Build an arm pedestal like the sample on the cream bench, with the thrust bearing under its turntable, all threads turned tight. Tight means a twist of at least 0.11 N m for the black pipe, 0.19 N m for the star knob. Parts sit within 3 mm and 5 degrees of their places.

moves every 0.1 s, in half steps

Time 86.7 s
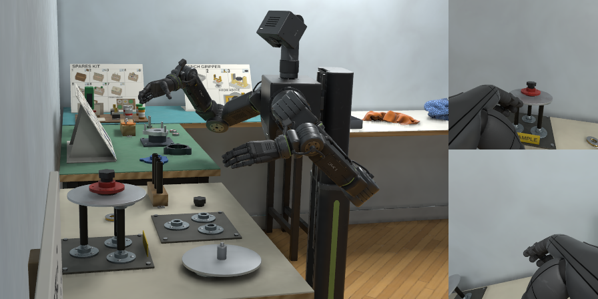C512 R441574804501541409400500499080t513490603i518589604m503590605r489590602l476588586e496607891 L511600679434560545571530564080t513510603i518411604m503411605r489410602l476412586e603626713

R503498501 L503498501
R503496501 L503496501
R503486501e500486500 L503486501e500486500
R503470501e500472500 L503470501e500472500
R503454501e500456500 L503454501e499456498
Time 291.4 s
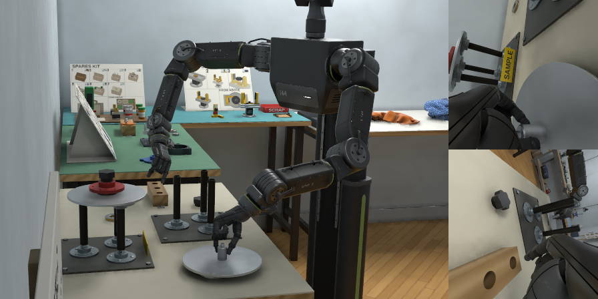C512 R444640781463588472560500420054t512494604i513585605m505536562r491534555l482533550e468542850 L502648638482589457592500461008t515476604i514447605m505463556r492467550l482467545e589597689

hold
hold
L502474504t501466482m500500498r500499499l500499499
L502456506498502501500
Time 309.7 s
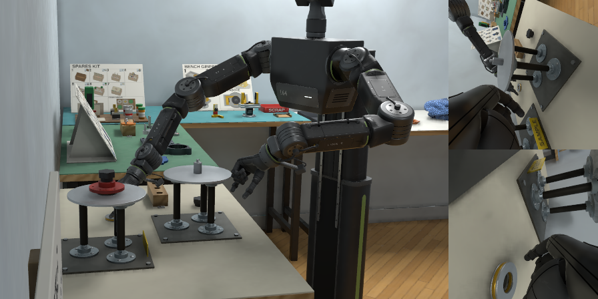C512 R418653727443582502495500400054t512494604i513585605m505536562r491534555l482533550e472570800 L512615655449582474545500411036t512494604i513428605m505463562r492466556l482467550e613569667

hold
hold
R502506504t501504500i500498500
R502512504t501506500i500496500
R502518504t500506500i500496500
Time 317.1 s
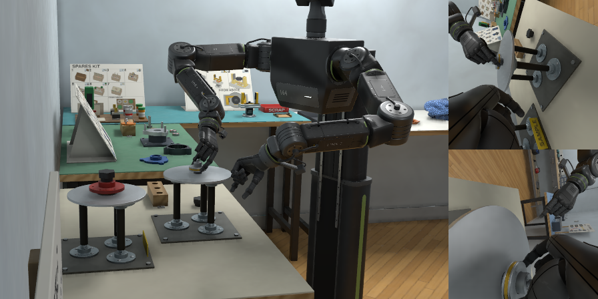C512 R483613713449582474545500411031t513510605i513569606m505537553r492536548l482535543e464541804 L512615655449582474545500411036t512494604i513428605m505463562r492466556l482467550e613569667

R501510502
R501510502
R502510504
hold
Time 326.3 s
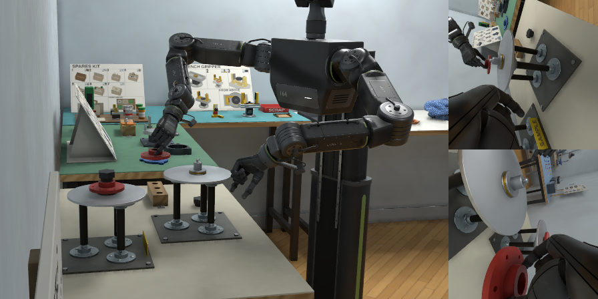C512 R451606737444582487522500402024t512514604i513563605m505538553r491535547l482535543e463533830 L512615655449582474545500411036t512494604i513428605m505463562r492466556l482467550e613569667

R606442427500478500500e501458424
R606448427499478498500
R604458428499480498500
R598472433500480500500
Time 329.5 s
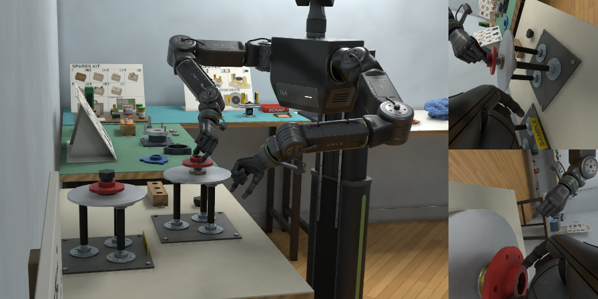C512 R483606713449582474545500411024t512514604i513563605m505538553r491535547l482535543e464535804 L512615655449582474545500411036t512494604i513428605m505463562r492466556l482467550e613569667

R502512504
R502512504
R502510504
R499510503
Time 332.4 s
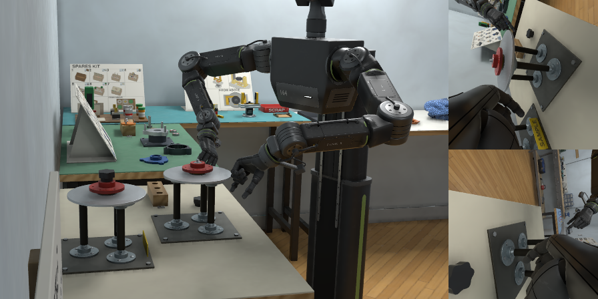C512 R483633766453582467556499417045t513500605i513579606m505537562r491534556l482533549e472552857 L512615655449582474545500411036t512494604i513428605m505463562r492466556l482467550e612569667

R504602524502494499500
R502586514
R504572509500496500500
R502544506
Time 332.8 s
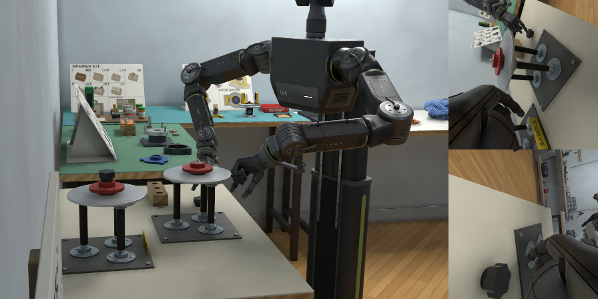C512 R483648768454582466558499419045t513500605i513579606m505537562r491534556l482533549e475563856 L512615655449582474545500411036t512494604i513428605m505463562r492466556l482467550e612569667

R502522504
hold
R503500501
hold
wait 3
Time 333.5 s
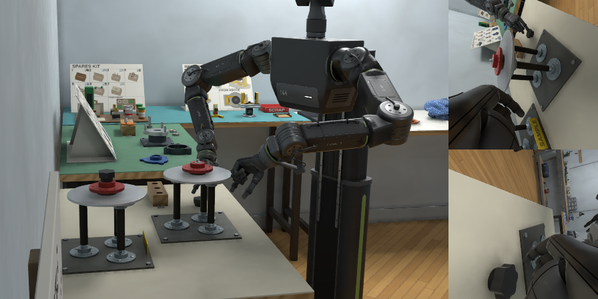C512 R483650768454582466559499419045t513500605i513579606m505537562r491534556l482533549e476565856 L512615655449582474545500411036t512494604i513428605m505463562r492466556l482467550e612569667

R502498499
R501498497
hold
hold
hold
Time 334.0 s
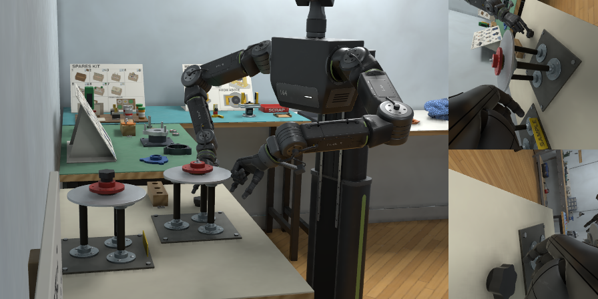C512 R483650768454582466559499419045t513500605i513579606m505537562r491534556l482533549e476565856 L512615655449582474545500411036t512494604i513428605m505463562r492466556l482467550e612569667

R502508504t500502500i500498500l500499501
R502514504t500504500i500496500
R500520504t500504500i500496500
R500520504t500504500i500496500
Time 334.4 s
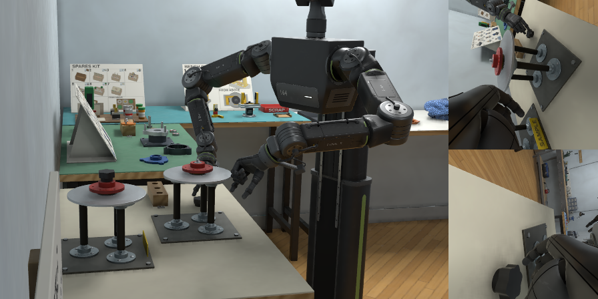C512 R483652768454582466559499419039t513504605i513575606m505537562r491534556l482532550e476566856 L512615655449582474545500411036t512494604i513428605m505463562r492466556l482467550e612569667

R501516502t500504500i500496500
R503514501t500504500i500496500
Rt500503500i500496500
Rt500503500i500496500
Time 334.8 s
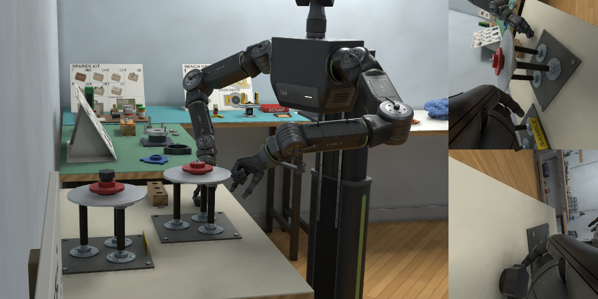C512 R483655768454582466559499419032t512508605i513570606m505537562r491534556l482532550e477568856 L512615655449582474545500411036t512494604i513428605m505463562r492466556l482467550e612569667

R501500502t500503500i500496500
Rt500504500i500495500
Rt500504500i500495500
Rt500504500i500495500
Rt500501500i500498500
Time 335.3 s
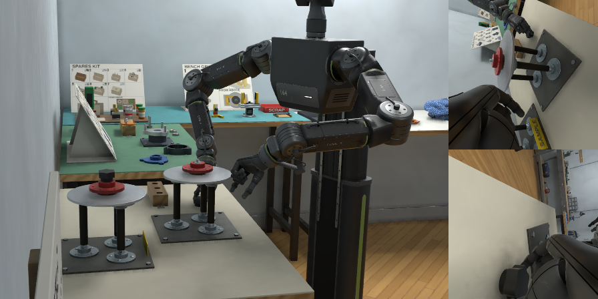C512 R483655768454582466559499419026t512511605i513565606m505537562r491534556l482532550e477568856 L512615655449582474545500411036t512494604i513428605m505463562r492466556l482467550e612569667

Rt500506499i500493499m500500499r500500499l501500499
Rt501512498i501488497m500500497r500500497l501500498
Rt501516498i502485497
Rm500500497l501500498
Rt501517497i502485497m500500497r500500498l501500498
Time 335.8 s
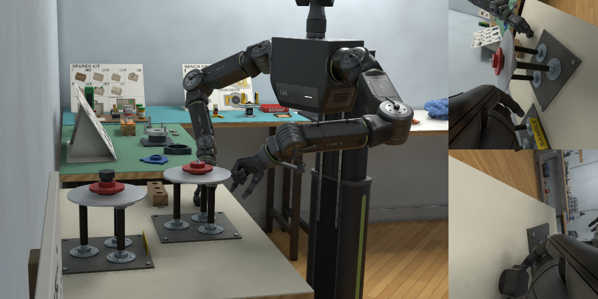C512 R483655768454582466559499419024t512513605i513563605m505537558r492534553l483532548e477568856 L512615655449582474545500411036t512494604i513428605m505463562r492466556l482467550e612569667

Rt501516497r500500498
Rm500500497r500500498l500500498
R503488501
R503466501m500500498r500500498l500500498
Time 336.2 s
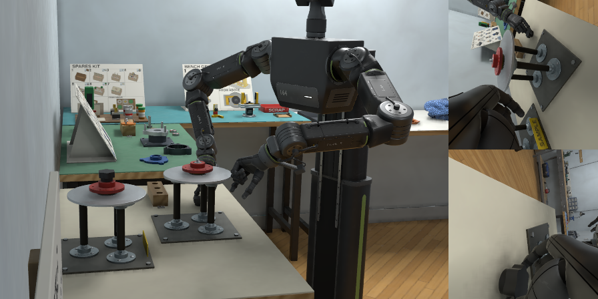C512 R483654768454582466559499419024t512513604i514563605m505537555r492533551l482533546e477568856 L512615655449582474545500411036t512494604i513428605m505463562r492466556l482467550e612569667

R502438499m500500498r500500498
R500410494
R501392487
R501382476t502516497m500501499r500501499l500501499e473416492
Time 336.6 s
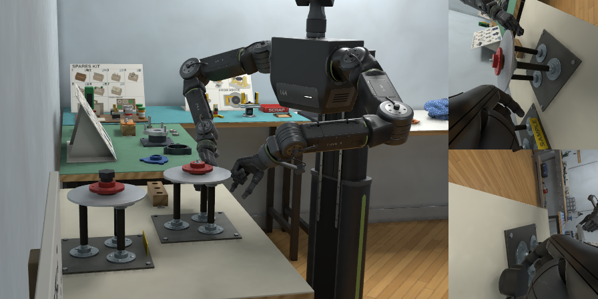C512 R483638767454582466559499419024t512513604i514563605m505537553r492533549l482533544e474558857 L512615655449582474545500411036t512494604i513428605m505463562r492466556l482467550e612569667

R502380464500498500500e472416479
R500382454e474424470
R501390441e474436459
R502396428r500501499l500501499
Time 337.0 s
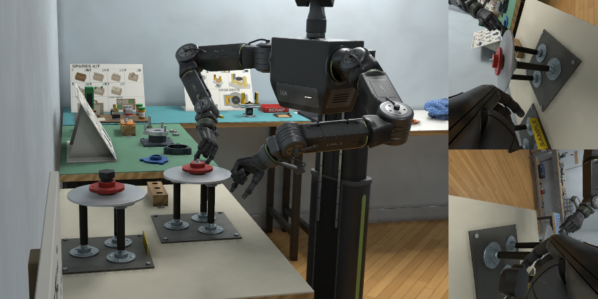C512 R483619758454582466559499419024t513513604i514563605m505538553r492534548l482534544e469545853 L512615655449582474545500411036t512494604i513428605m505463562r492466556l482467550e612569667

R504406416
R502416406
R503428397
R502440391498498501500i501484497r499501499l500501500
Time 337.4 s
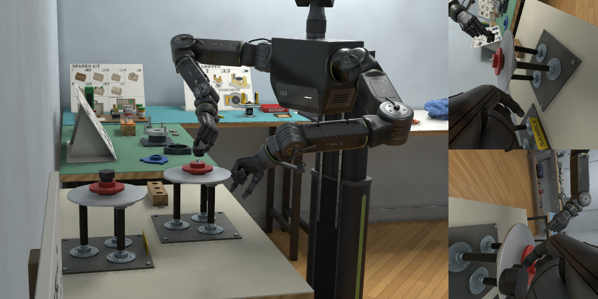C512 R483605741454582466559500420024t513513604i514563605m505538553r492535547l482535543e464535839 L512615655449582474545500411036t512494604i513428605m505463562r492466556l482467550e612569667

R504452390
R505464394
R505476403
R503486414
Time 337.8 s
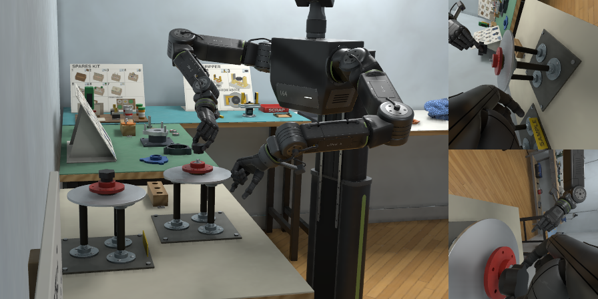C512 R483599723455582466560500420024t513513604i513563605m505538553r491536547l481535543e463530820 L512615655449582474545500411036t512494604i513428605m505463562r492466556l482467550e613569667

R503496429
R501508445
R501512465e506506456
R499508483e504498474
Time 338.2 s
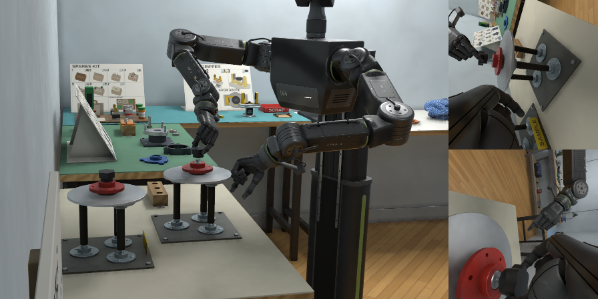C512 R483600713455582465560500420024t513513604i513563605m505538553r491536547l481535543e464530809 L512615655449582474545500411036t512494604i513428605m505463562r492466556l482467550e613569667

R500502496e502498488
Re500504496
hold
hold
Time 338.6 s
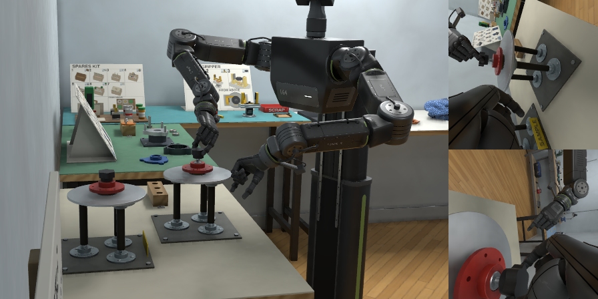C512 R483600713455582465560499420024t513513604i513563605m505538553r491536547l481535543e464530808 L512615655449582474545500411036t512494604i513428605m505463562r492466556l482467550e613568667

R500504504
R498506505
R498508505
R500508504500502500500
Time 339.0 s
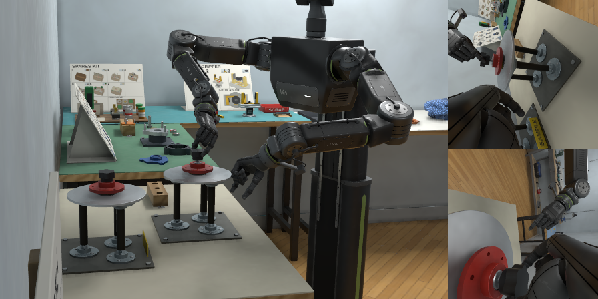C512 R483602713454582465560499420024t513513604i513563605m505538553r491536547l481535543e464531808 L512615655449582474545500411036t512494604i513428605m505463562r492466556l482467550e613568667

R502506504500516500500
R503502501500532500500
R502500499500542500500
R502500499500548500500
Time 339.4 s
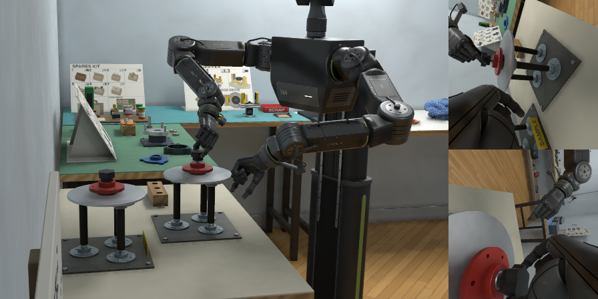C512 R483602713449582474545499411024t512514604i513563605m505538553r491536547l481535543e464535807 L512615655449582474545500411036t512494604i513428605m505463562r492466556l482467550e613568667

R502500499500548500500
R502500499500546500500e510522461
R502500499501532502500
hold
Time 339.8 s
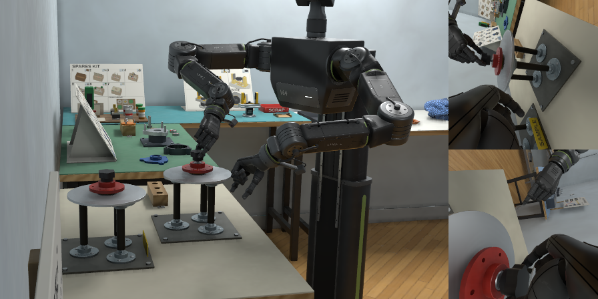C512 R483602713444582487522500403024t512514604i513563605m505538553r491536547l481535543e465539802 L512615655449582474545500411036t512494604i513428605m505463562r492466556l482467550e613569667

R502500504498506501500
hold
hold
hold
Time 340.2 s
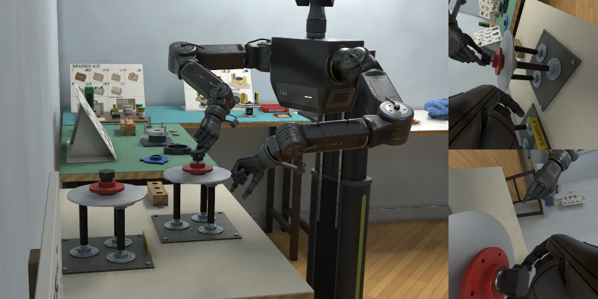C512 R483602713444582487521499402024t512514604i513563605m505538553r491536547l481535543e465540801 L512615655449582474545500411036t512494604i513428605m505463562r492466556l482467550e613569667

R499498503506494489500t502508499i501492499
R498498501512488476500t501500500i500500501
R496496500514486466500t500499500i500501500
R494496500514484462500t500499500i500501500
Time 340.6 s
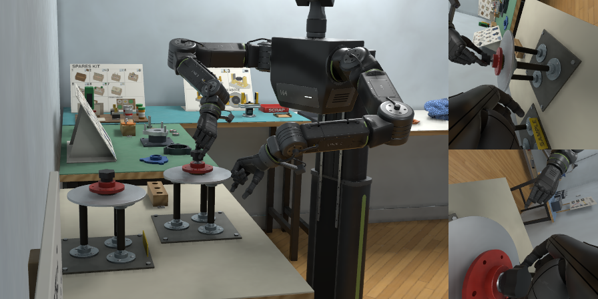C512 R483602713457590490527502404027t512512604i513565606m505538553r491536547l481535543e464537803 L512615655449582474545500411036t512494604i513428605m505463562r492466556l482467550e613569667

R492494506514484460500t500498500i500502499
R491494510514484460500t500498500i501502500
R488496514512484460500t500493500i500509500m500499503r500500502l501498502
R486496512512484462500t500492500i500511500m500500505r500499503l500499502
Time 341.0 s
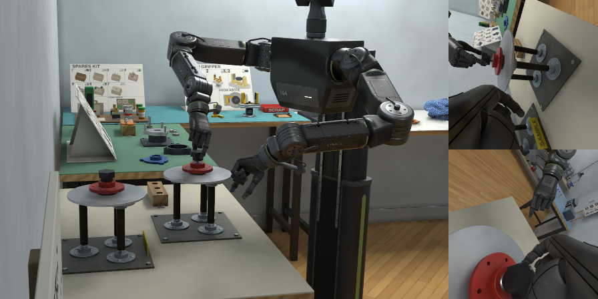C512 R482602714480598495537503407035t512507604i513572606m505537555r491536548l482534544e464532805 L512615655449582474545500411036t512494604i513428605m505463562r492466556l482467550e613569667

R484496513512484462500m500500505r500498506l500498505e497520508
R485496511511484463500i500502499m500500505l500500503e496538506
R480496508508488473500i500498500m500499504r500500503l500500502
R470496506m500499503r500500502l501500501
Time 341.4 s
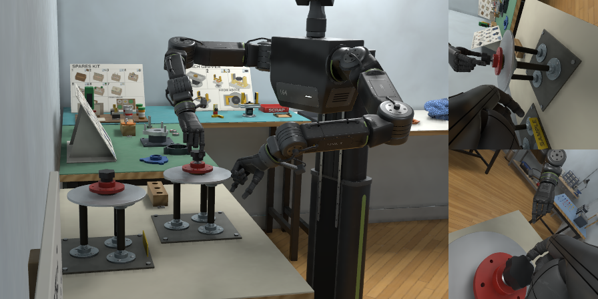C512 R479602715499600500545500411043t512502604i513579605m505537561r491534553l481534547e464536806 L512615655449582474545500411036t512494604i513428605m505463562r492466556l482467550e613568667

R462498514m500500502l500500501
R465500525499500498500i499495500r500500502l500500501
R474500537i500493500l500500501
R487500547i500491501
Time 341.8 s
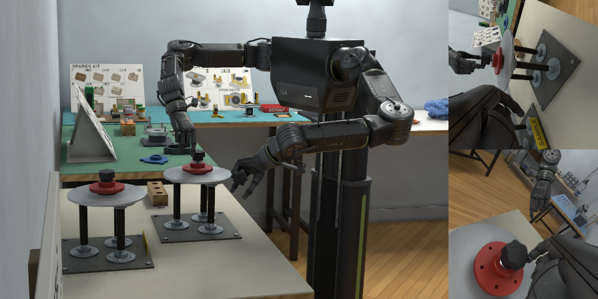C512 R473602718500600500545499411044t512502604i510581604m505537562r491534555l481533549e463538810 L512615655449582474545500411036t512494604i513428605m505463562r492466556l482467550e613568667

R506498550i502490501l501500501
R524498546i504490502
R542500534i504493501e498488516 Le493502499
R551500518l500499501
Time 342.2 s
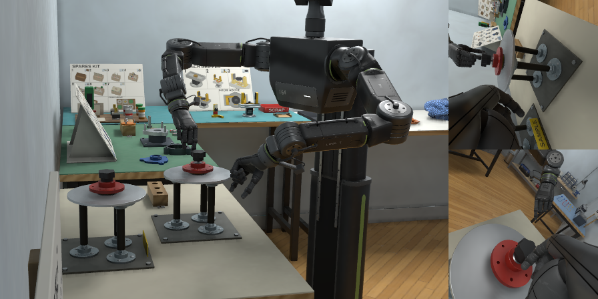C512 R476602726500600499545499410036t512502604i512566605m505537562r491534556l482533549e462537816 L511615656449582474545500411036t512494604i513428605m505463562r492466556l482467550e613568667

R549500497i503504500
R543502478i502507500
R529502466i501511500
R517502458i500514500
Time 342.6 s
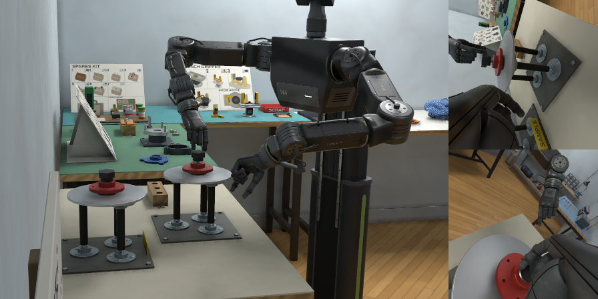C512 R483602722501600500546499411036t512503604i517566606m505537562r491534556l482532550e463536813 L512615656449582474545500411036t512494604i513428605m505463562r492466556l482467550e612568667

R498502458i498515500
R481502460i496514499
R464502472i495508498
R459500489i496501499
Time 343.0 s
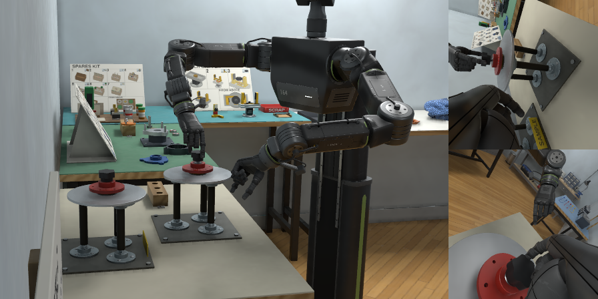C512 R479602716501600500546500411044t512502604i513582605m505537562r491534556l482532550e464538807 L512615655449582474545500411036t512494604i513428605m505463562r492466556l482467550e612568667

R461498510i498498500e498506505
R467498525i499494501e496502517
R478498535i500493501
R490500543i501490501
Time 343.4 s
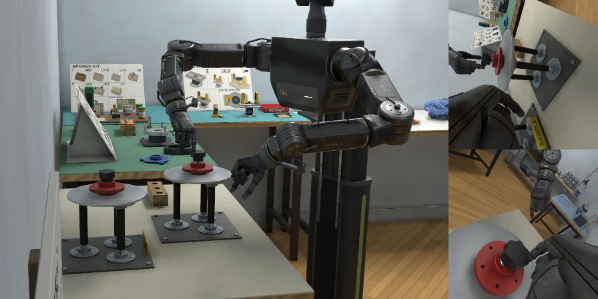C512 R474602719500600500545499411045t512502604i510583604m505537562r491534556l482532550e463538810 L512615655449582474545500411036t512494604i513428605m505463562r492466556l482467550e613568667

R504500546i502489502
R521500545i504489502
R541500537i504490501
R554500521i504495501
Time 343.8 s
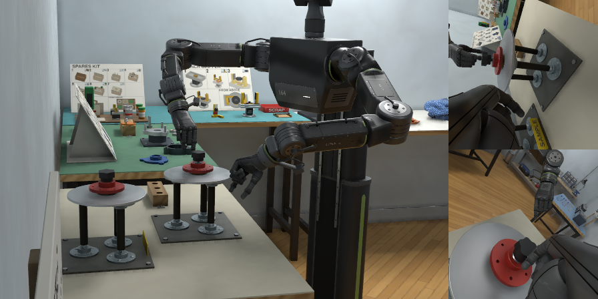C512 R476602726501600499544499410037t512502604i512567605m505537562r491534556l482532550e462537816 L511615656449582474545500411036t512494604i513428605m505463562r492466556l482467550e613568667

R553500497i504502500
R543502478i503506500
R527502465i501508500e505494459
R515502459i500512500
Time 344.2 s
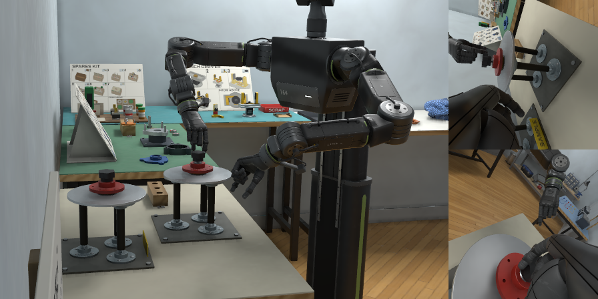C512 R483602722500600500546499411036t512503604i517566606m505537562r491534556l482532550e463536813 L512615656449582474545500411036t512494604i513428605m505463562r492466556l482467550e612568667

R498500458i499514500
R481500460i498514499
R464500472i496509499
R458500487i496502499
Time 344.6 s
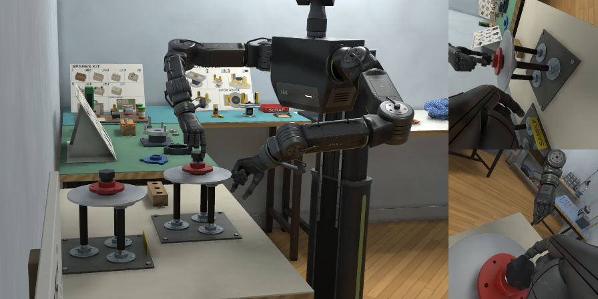C512 R479602716501600500546500411044t512502604i515582605m505537562r491534556l482532550e464537807 L512615655449582474545500411036t512494604i513428605m505463562r492466556l482467550e612568667

R460500508i497499500
R467498525i497496500
R477498538i497494500
R488498544i499491501
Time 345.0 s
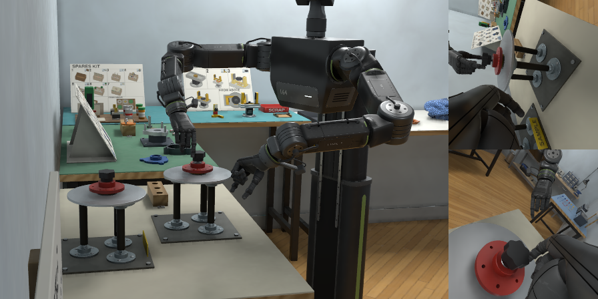C512 R474603719500600500545500411045t512502604i509584603m505537562r491534556l482532550e463539810 L512615655449582474545500411036t512494604i513428605m505463562r492466556l482467550e613568667

R504498546i501490502
R523500545i503489502e497488529 Le495502498
R541500535i503489502
R554502521i503493501
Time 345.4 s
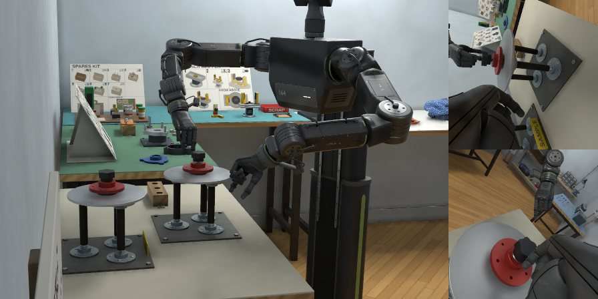C512 R476602725500600499544499410037t512502604i511568606m505537562r491534556l482532550e462537816 L511615656449582474545500411036t512494604i513428605m505463562r492466556l482467550e613568667

R553500497i503501500
R545500479i502505500
R529502466i502509500
R515502457i500513500
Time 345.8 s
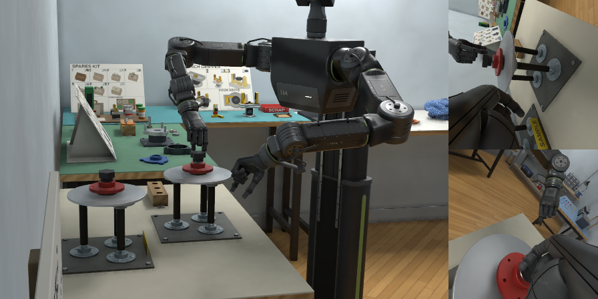C512 R483602723500600500545499411035t512503604i516564606m505537562r491534556l482532550e463536813 L512615656449582474545500411036t512494604i513428605m505463562r492466556l482467550e613568667

R497502456i499515499
R480502458i498515499
R464500470i497512499
R458500487i497504499
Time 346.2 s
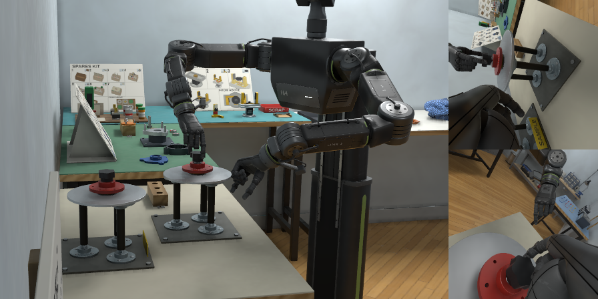C512 R479603715501600500546500411044t512502604i515582605m505537562r491534556l482532550e464538807 L512615655449582474545500411036t512494604i513428605m505463562r492466556l482467550e612568667

R460498508i497500500
R467498525i498495500e496502517
R479498537i498492501
R490498543i500490501
